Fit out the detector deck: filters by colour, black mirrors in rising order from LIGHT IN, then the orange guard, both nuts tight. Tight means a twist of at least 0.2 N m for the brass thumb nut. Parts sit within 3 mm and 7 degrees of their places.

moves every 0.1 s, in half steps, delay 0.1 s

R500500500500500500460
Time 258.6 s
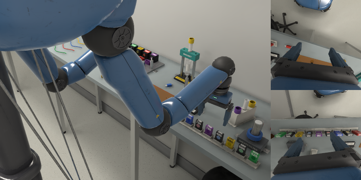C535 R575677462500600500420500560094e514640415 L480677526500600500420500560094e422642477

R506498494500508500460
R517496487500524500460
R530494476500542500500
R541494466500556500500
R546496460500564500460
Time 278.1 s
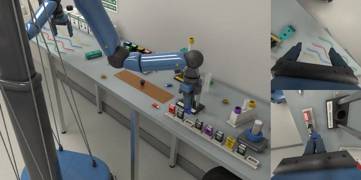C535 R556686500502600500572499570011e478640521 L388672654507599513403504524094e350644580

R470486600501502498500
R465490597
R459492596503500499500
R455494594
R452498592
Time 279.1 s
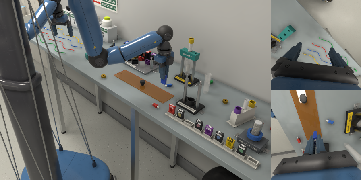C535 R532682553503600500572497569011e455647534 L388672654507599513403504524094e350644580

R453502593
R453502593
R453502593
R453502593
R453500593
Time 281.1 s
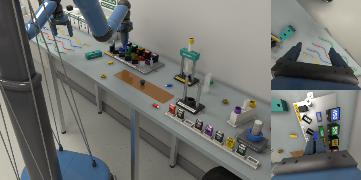C535 R480685656500600499572501569011e458632580 L388672654507599513403504524094e350644580

R478524563
R489528535
R496518514
hold
hold
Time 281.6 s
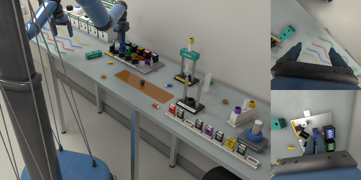C535 R476690666500600500572500569011e457625589 L388672654507599513403504524094e350644580

hold
hold
hold
R498506499500498500500
R498514499
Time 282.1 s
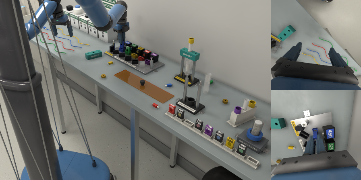C535 R476690666500600500572500570011e457626589 L388672654507599513403504524094e350644580

R498518499
R500520500
R501524498
R501528498
R499532497
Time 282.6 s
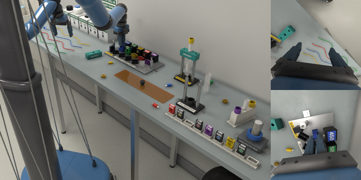C535 R476694666500600500572500570011e457625589 L388672653507599513403504524094e350644580

R499528497
R499512497
R500504496
R500502496
hold
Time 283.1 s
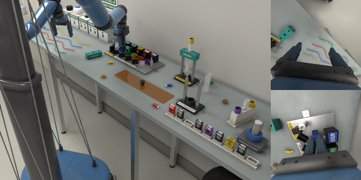C535 R476696666500600500572500570011e457625589 L388672654507599513403504524094e350644580

hold
hold
hold
hold
R499502497498500499513
hold
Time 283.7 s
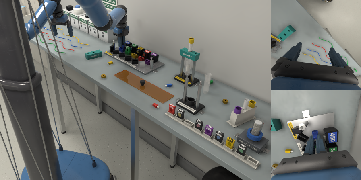C535 R476696666500600500572500570011e457625589 L388672654507599513403504524094e350644580

hold
hold
R501500498
hold
R500486500
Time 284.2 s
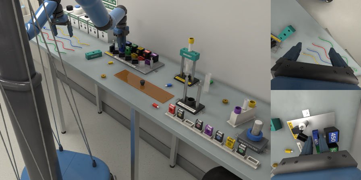C535 R476696666501600500572500570024e457625589 L388672654507599513403504524094e350644580

R500466500
R508456482500500500508
R520456449
R530468423
R537488408
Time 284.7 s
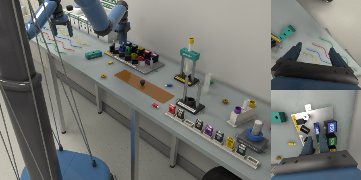C535 R480686656501600500572500570032e457632580 L388672654507599513403504524094e350644580

R539500400
R539502400
R538500402
R538498402
R538496402
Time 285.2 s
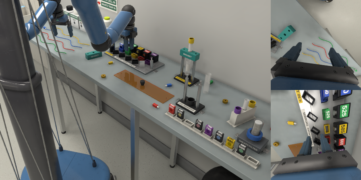C535 R490686632500600500572500570032e457641563 L388672654507599513403504524094e350644580

R538496402
R540498403
R540498403
R537498404
R537498404
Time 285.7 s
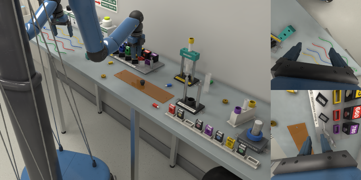C535 R502685602500600500572500570032e453647542 L388672654507599513403504524094e350644580

R540498403
R540498403
R538500402
R538500402
R539500405
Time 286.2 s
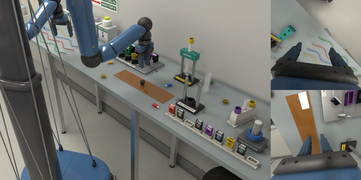C535 R513685575500600500572500570032e448648534 L388672654507599513403504524094e350644580

R540502403
R540502403
R540502403
R540502403
R541502404
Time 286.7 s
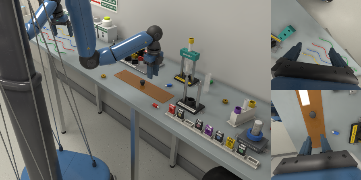C535 R522685551500600500572500570032e447648532 L388672654507599513403504524094e350644580

R541502404
R541502401
R541500401
R541498404
R541498404
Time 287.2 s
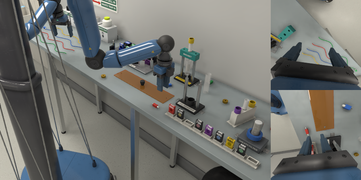C535 R533686525500600500572499570032e454647530 L388672654507599513403504524094e350644580

R540502403
R531512421
R522524450
R511522476
R505510491
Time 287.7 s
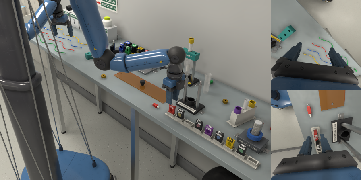C535 R541689504500600500572500570032e465645525 L388672654507599513403504524094e350644580

hold
hold
hold
hold
hold
R500516500500502500500
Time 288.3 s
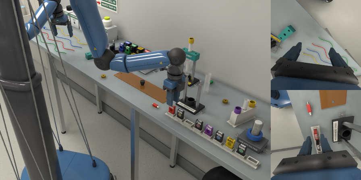C535 R541690504501600500572500570032e465645525 L388672654507599513403504524094e350644580

R500530500
R500534500
R502530501
R502518501
R500506500
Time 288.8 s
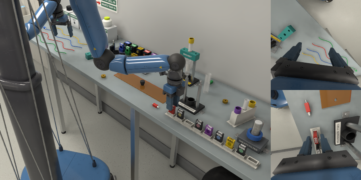C535 R542697504501600500572500569032e464645525 L388672654507599513403504524094e350644580

hold
R498498499500500500468
hold
R501500498
hold
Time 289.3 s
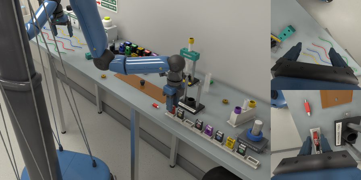C535 R541697504501600500572500569018e464645525 L388672654507599513403504524094e350644580

hold
hold
R500496500
R498478503
R497458512
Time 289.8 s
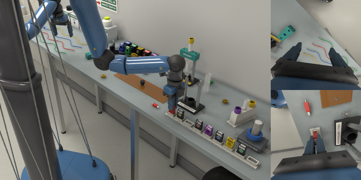C535 R542696504501600500572500569011e464645525 L388672654507599513403504524094e350644580

R488454544
R478460578
R473476595
R472488604
R471494606
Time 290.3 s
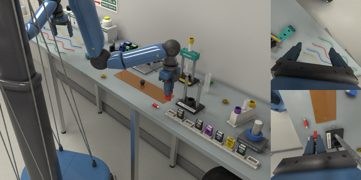C535 R537687522501600499572500569011e460646528 L388672654507599513403504524094e350644580

R472494604503500499500
R474496605
R474496605
R474494605
R476494606
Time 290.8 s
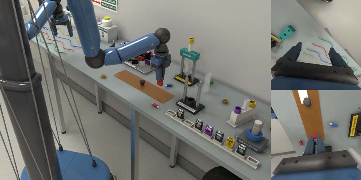C535 R528685554501600500572499569011e453647533 L388672654507599513403504524094e350644580

R476494606
R473494607
R473494607
R476494606
R476494606
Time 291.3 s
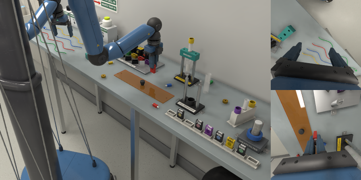C535 R521684583501600499572500569011e457646540 L388672654507599513403504524094e350644580

R476492606
R474492605
R474494605
R474498605
R474502605
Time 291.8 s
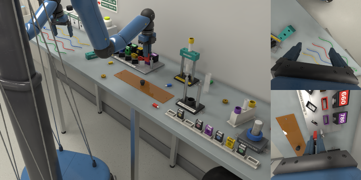C535 R514682612501600500572500569011e463643553 L388672654507599513403504524094e350644580

R475510603
R477520595501500503500
R483528566
R491532536
R496522514
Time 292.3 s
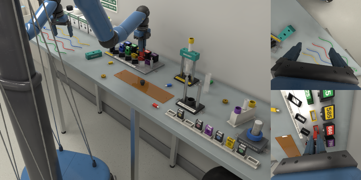C535 R508688633500600499572501569011e466638566 L388672654507599513403504524094e350644580

hold
hold
hold
hold
R500506500500498500500
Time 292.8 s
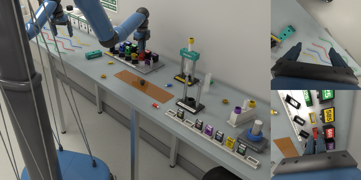C535 R508689634500600500572500569011e466638566 L388672654507599513403504524094e350644580

R497512501
R498518499
R498522499
R499524497
R500526500
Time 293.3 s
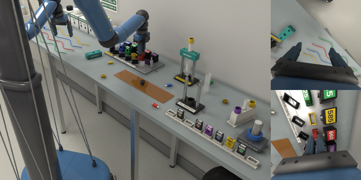C535 R508693634500600500572500570011e465638566 L388672654507599513403504524094e350644580

R501532498
R501528498
R501512498
R499502497
R499500497
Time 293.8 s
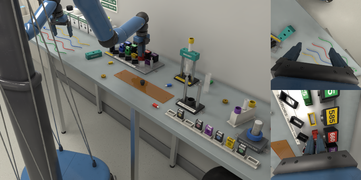C535 R508696634500600500572500570011e465638566 L387672654507599513403504524094e350644580

hold
hold
hold
hold
hold
R498500499498500499513
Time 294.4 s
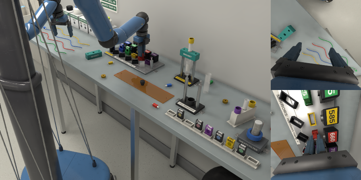C535 R508696634500600500572500570011e465638566 L388672654507599513403504524094e350644580

hold
hold
hold
hold
hold
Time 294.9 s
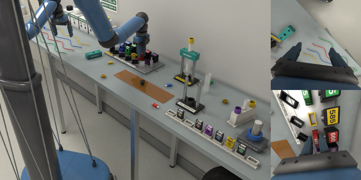C535 R508696634501600499572500570024e465638566 L388672654507599513403504524094e350644580

R503486499
R501466498
R506452481500500500508
R516450447
R526462418
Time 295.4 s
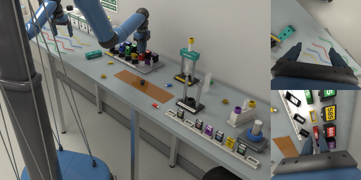C535 R510687628501600500572500570030e465639563 L388672654507599513403504524094e350644580

R531480402
R534492397501500498500
R534498397
R534498397
R534498397
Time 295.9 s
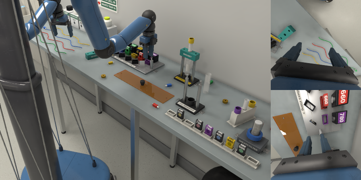C535 R519684600501600501572499570032e461645547 L388672654507599513403504524094e350644580

R533498399
R534498397
R534498397499500497500
R534500397
R534498397
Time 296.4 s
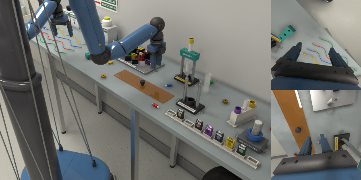C535 R527683575502600501572498570032e458646539 L388672654507599513403504524094e350644580

R533498399
R534496400
R535496398
R535498398
R538498397
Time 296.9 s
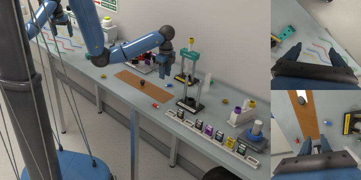C535 R538683544502600501572498570032e460646533 L388672654507599513403504524094e350644580

R540498398
R541498401
R542498402
R545498401
R547500402
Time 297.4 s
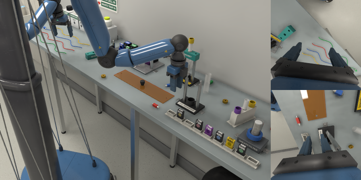C535 R548682519502600501572498570032e468644528 L388672654507599513403504524094e350644580

R550502404
R552502405499500502500
R552502405
R554502406497500501500
R554504406
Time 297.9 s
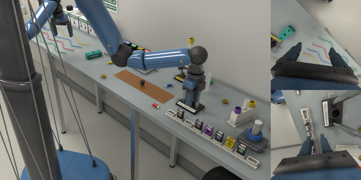C535 R562683493501600501571499570032e484637518 L388672654507599513403504524094e350644580

R553506408
R551512412499502502500
R544520428
R529528454498500499500
R515526478
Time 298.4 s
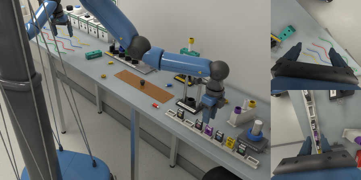C535 R575688469500600500572500569032e504619502 L388672653507599513403504524094e350644580

hold
R502500501
hold
hold
hold
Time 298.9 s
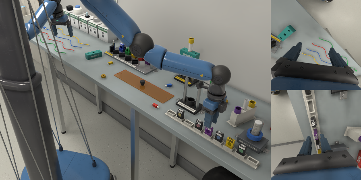C535 R576690468500600500572500570032e505617502 L388672654507599513403504524094e350644580

R502516501
R502532501
R499536502
R499530502
R500518500
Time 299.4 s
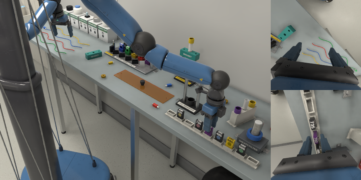C535 R576697468500600500572500569032e507615501 L388672654507599513403504524094e350644580

hold
hold
R500498500500500500468
hold
hold
hold
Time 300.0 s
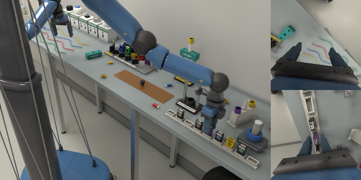C535 R576698468500600500572500569029e507614501 L388672654507599513403504524094e350644580

hold
hold
R500496500
R499478502
R498458508
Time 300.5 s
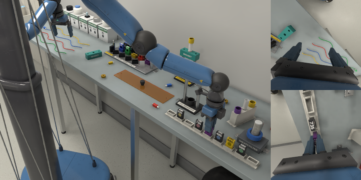C535 R576697468500600500572500569011e507614501 L388672654507599513403504524094e350644580

R493452540501500498500
R486454573502500497500
R476468590
R469480598501500498500
R459486599501500498500
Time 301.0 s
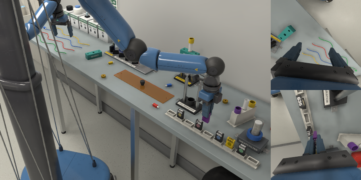C535 R573686482502600500572498569011e497627510 L388672654507599513403504524094e350644580

R448488595
R442490589503500499500
R441492591
R443494592
R444494593
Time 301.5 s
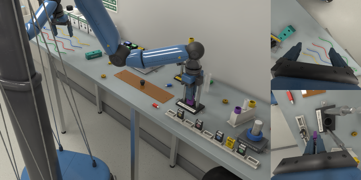C535 R559683508504600501572496569011e480640523 L388672654507599513403504524094e350644580

R450496596
R455498599
R460498602
R467498601
R473498602
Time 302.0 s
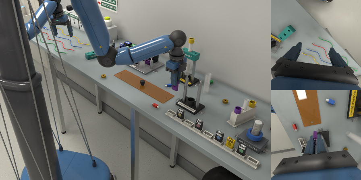C535 R546681534504600501572497569011e467645531 L388672654507599513403504524094e350644580

R476498606
R479498605
R479500605502500501500
R479498605
R479498605
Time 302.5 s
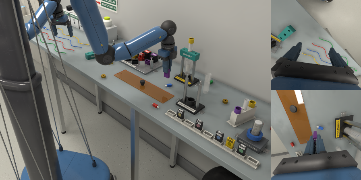C535 R538681566503600501572497569011e465645539 L388672654507599513403504524094e350644580

R479498605
R479498605501500503500
R477500604
R473500602
R468502599
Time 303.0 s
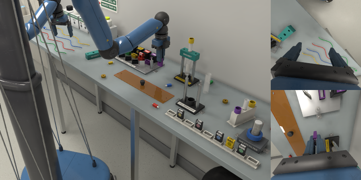C535 R531681595502600500572498569011e468642550 L388672654507599513403504524094e350644580

R460508597501500503500
R454516591
R454524584499500502500
R466532559
R482534531
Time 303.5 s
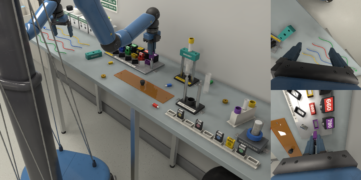C535 R521685619501600499572500569011e468639560 L388672654507599513403504524094e350644580

R492524509
R497508501
hold
hold
hold
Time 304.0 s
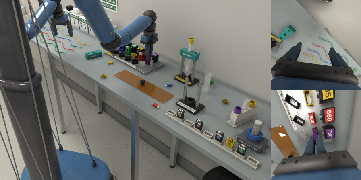C535 R518690623501600500572500569011e468639561 L388672654507599513403504524094e350644580

R497508501
R497518501500498500500
R497526501
R498528499
R498530499
